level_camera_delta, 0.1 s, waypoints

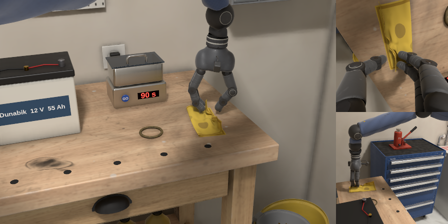R 116 509 1122, -7 100 0, -99 -7 10, 28, tips 0 -25 176, 15 25 178, -15 25 178. Camera 546, -1 43 90, 100 2 0

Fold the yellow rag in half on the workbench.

R496504510501507499494t500504499i500496499m500496499
